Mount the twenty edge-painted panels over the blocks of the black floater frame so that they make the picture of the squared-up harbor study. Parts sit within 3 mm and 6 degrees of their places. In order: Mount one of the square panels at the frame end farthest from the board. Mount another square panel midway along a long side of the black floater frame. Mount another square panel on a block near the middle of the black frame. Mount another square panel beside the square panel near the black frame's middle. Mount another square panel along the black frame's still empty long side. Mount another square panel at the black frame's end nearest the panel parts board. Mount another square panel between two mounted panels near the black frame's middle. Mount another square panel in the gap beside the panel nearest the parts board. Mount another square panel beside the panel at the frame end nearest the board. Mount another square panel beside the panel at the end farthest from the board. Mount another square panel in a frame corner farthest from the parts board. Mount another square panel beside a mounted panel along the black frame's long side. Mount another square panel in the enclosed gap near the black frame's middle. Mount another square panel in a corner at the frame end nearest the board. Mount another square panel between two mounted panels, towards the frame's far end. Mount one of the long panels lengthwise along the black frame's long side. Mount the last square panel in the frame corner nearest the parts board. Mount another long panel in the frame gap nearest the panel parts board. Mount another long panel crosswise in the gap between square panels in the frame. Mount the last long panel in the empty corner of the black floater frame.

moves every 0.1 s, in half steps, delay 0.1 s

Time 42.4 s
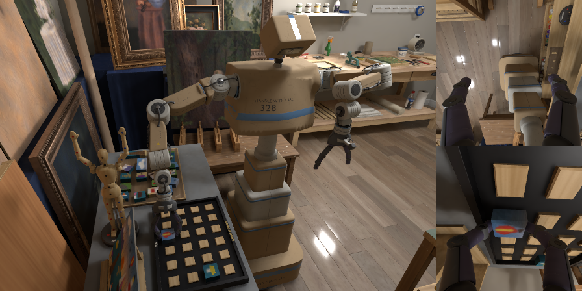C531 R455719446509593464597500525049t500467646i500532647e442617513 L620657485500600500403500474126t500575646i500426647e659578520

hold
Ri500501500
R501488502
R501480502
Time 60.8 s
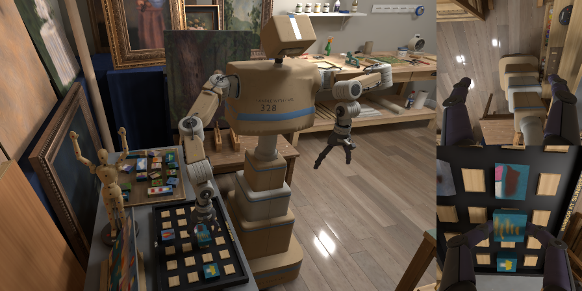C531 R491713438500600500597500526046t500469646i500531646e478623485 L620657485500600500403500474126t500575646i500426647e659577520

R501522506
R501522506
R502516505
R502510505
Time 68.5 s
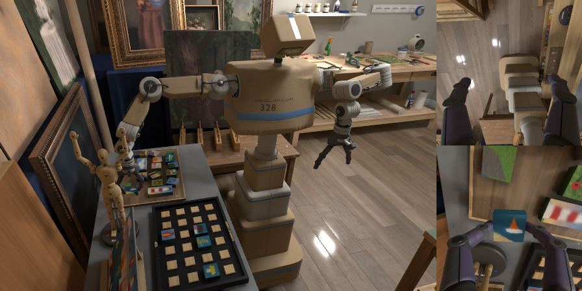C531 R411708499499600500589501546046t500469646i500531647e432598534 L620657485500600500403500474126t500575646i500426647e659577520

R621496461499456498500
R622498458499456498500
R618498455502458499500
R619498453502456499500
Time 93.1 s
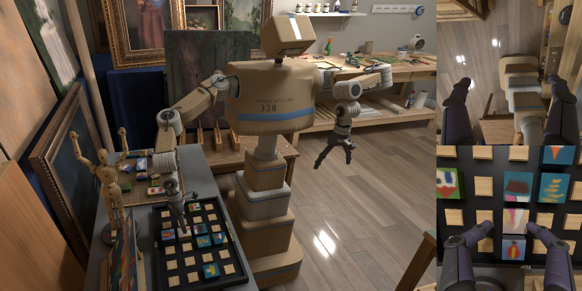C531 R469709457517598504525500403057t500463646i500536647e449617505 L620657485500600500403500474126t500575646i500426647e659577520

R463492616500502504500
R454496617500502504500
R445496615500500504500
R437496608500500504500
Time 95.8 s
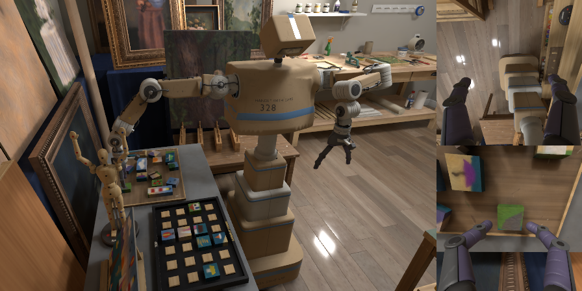C531 R390711521500600501521501402057t500463646i500536647e432600535 L620657485500600500403500474126t500575646i500426647e659577520

R504530498
R502536499
R501530502498500501500
R503520501
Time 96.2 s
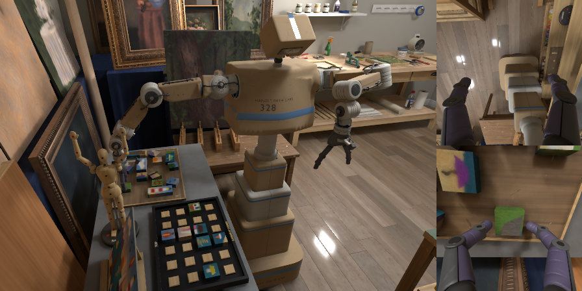C531 R390718521500600501521501402057t500463646i500537647e433607532 L620657485500600500403500474126t500575646i500426647e659578520

R503510501
hold
R501498502
hold
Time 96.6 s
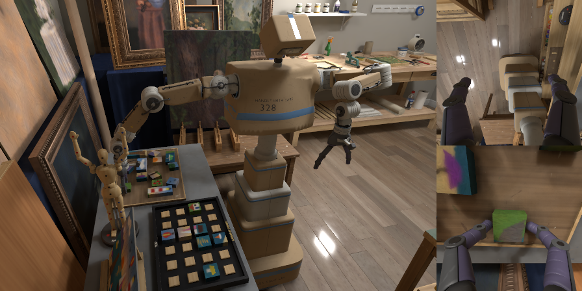C531 R390720521500600500521500402057t500463646i500537647e433609532 L620657485500600500403500474126t500575646i500426647e659577520

hold
Rt500505500i500495500
hold
Rt500505500i500495500
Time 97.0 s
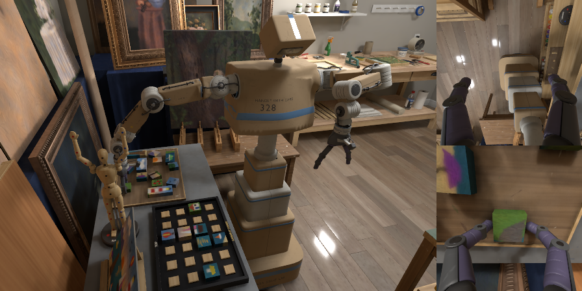C531 R390720521500600500521500402050t500467646i500534647e433609532 L620657485500600500403500474126t500575646i500426647e659577520

Rt500505500i500494500
Rt500502499i500496499
Rt500505499i500491498
Rt500509498i500486497
Rt500510498i500487497
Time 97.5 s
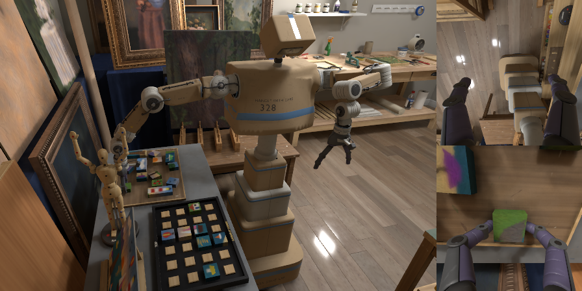C531 R390720521500600500521500402046t500468646i500531647e433609532 L620657485500600500403500474126t500575646i500426647e659577520

R503494503t500511498i500486497
R501486502
R501476502t500510498
R503466503
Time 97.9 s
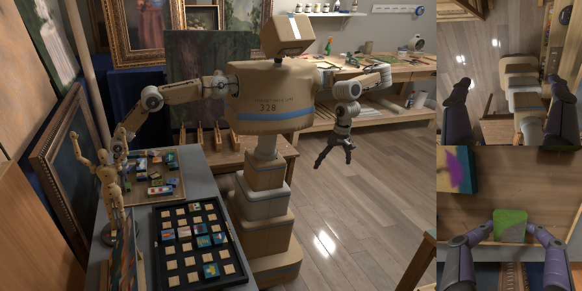C531 R390718521500600500521500402046t500469646i500531647e433607532 L620657485500600500403500474126t500575646i500426647e659577520

R506458499500498500500
R524456489500488500500
R547458477500478500500
R575466462500464500500
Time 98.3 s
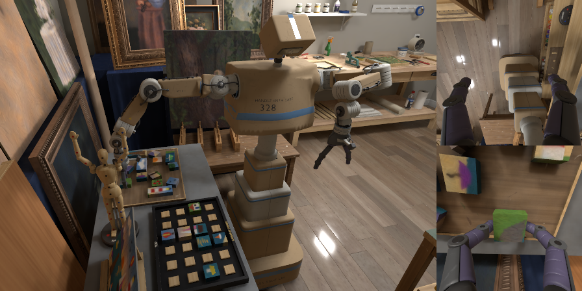C531 R395710518500600500529500404046t500469646i500531647e432596536 L620657485500600500403500474126t500575646i500426647e659577520

R596480450502452499500
R608488442502446499500e501488502
R610494441500446500500
R611496441500446500500
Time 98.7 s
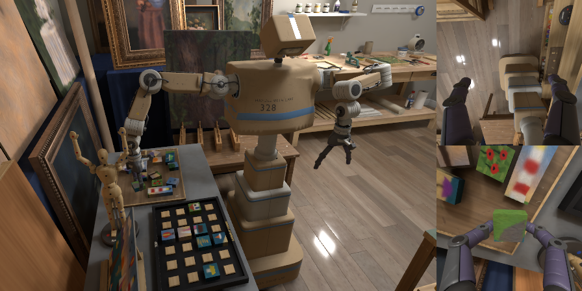C531 R417708506499600500562500422046t500469646i500531647e432592537 L620657485500600500403500474126t500575646i500426647e659577520

R612498442502446499500
R611498441501444497500
R610498441499446498500
R613498440500444500500
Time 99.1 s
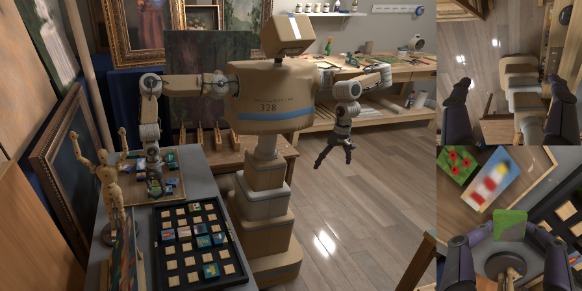C531 R440708493500600500589500453046t500469646i500531647e433598531 L620657485500600500403500474126t500575646i500426647e659577520

R611500441500446500500
R610504441500446500500
R611510441500444500500
R610514443500446500500
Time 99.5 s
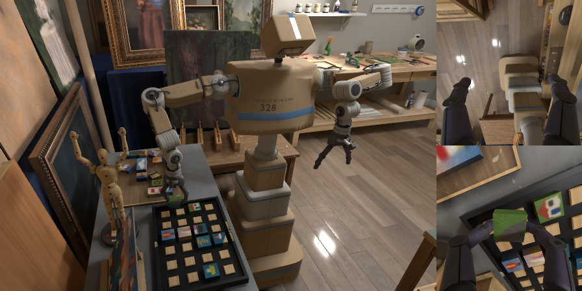C531 R464709480500600500600500493046t500469646i500531647e438612519 L620657485500600500403500474126t500575646i500426647e659577520

R603514447500450500500
R586508457500460500500
R563504469500470500500
R531502486498484501500
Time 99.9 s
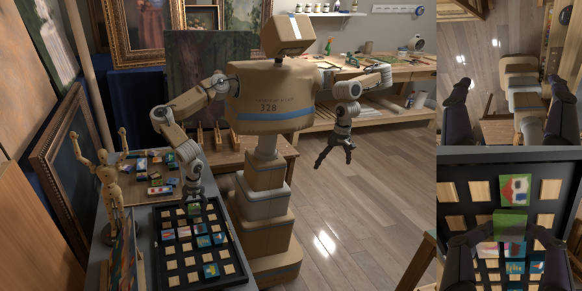C531 R482712471500600500597500523046t500469646i500531647e449622507 L620657485500600500403500474126t500575646i500426647e659577520

R510498498
R502496504
hold
R501500502
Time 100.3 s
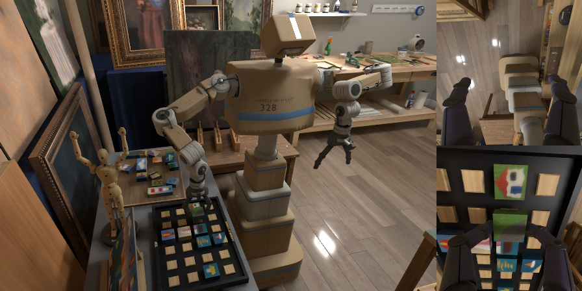C531 R483712470500600500597500526046t500469646i500531647e450623506 L620657485500600500403500474126t500575646i500426647e659577520

R499508503
R497518503
R497522503
R499522503500500500500
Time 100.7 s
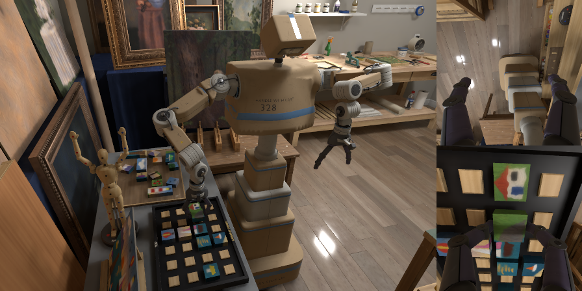C531 R483716470500600500597500525046t500469646i500531647e450624506 L620657485500600500403500474126t500575646i500426647e659577520

R501518502
R502512504
R502504504
hold
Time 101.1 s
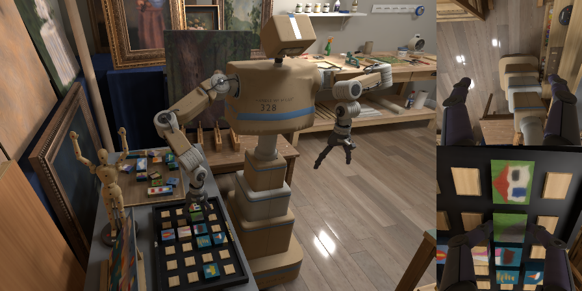C531 R482719470500600500597500525046t500469646i500531647e451626506 L620657485500600500403500474126t500575646i500426647e659577520

hold
hold
Rt500505499i500493499
R501496502t500501500i500499500
R501490502t500498500i500502500
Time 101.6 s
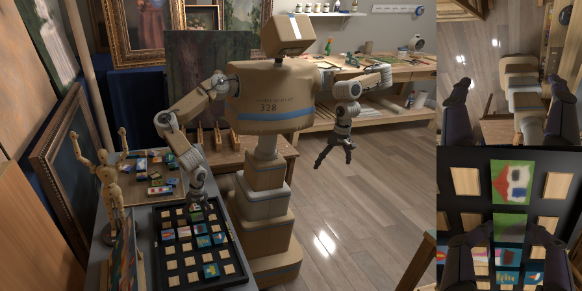C531 R482719470500600500597500525046t500469646i500532647e451626506 L620657485500600500403500474126t500575646i500426647e659577520

R501480502t500496500i500504500
R501470502t500494500i500505500
R500464504500498500500i500503500
R488460521500486500500t500498500
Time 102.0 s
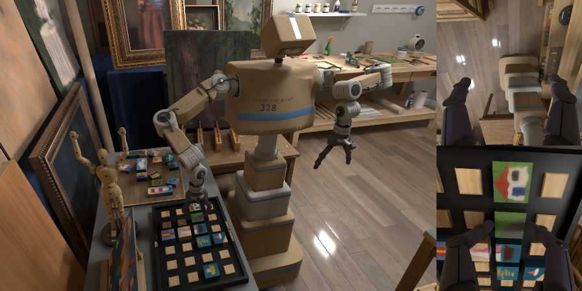C531 R482715470500600500597500526056t500464646i500536647e450624506 L620657485500600500403500474126t500575646i500426647e659577520

R472460539500472500500
R454470563500456500500
R442484579502444499500
R432492588502436499500
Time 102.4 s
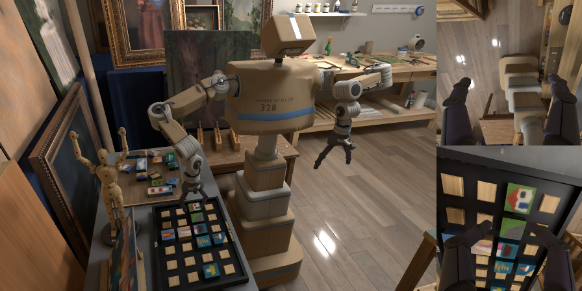C531 R473709482500600500584500554058t500463646i500537647e440615516 L620657485500600500403500474126t500575646i500426647e659577520

R431494591500432500500
R427496597500430500500
R427496597500430500500
R427496595500430500500e485430559
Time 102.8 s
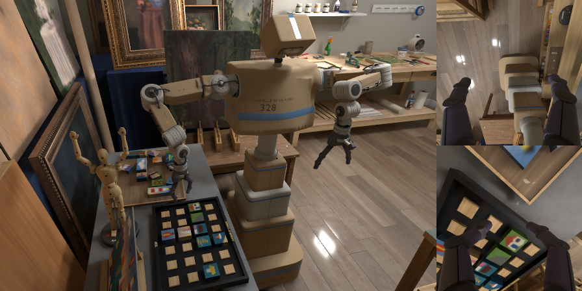C531 R460708499500600500554500584058t500463646i500537647e433599530 L620657485500600500403500474126t500575646i500426647e659577520

R428496594500430500500
R428498594500430500500
R427498597500430500500
R428498594500430500500
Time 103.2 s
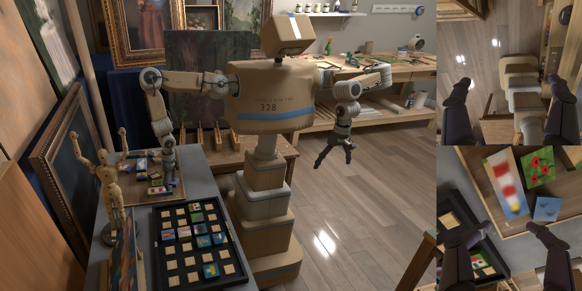C531 R444709519500600500506500600058t500463646i500537647e432586540 L620657485500600500403500474126t500575646i500426647e659577520

R429502591500430500500
R428508592500430500500
R433510585498436501500
R446508570498448501500e497514503
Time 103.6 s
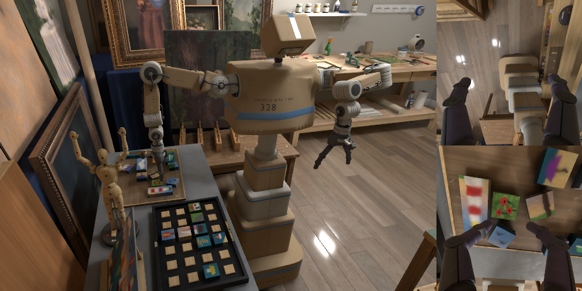C531 R428710538500600501457499590058t500463646i500537647e433584541 L620657485500600500403500474126t500575646i500426647e659577520

R463504550500464500500
R482502528500478500500
hold
hold
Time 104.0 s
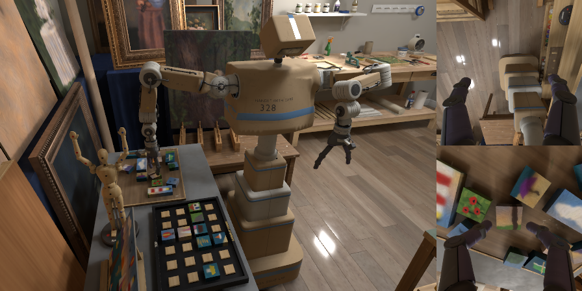C531 R421711547500600500437500578058t500463646i500537647e432586542 L620657485500600500403500474126t500575646i500426647e659578520

hold
R502514499
R502530499
R502534499
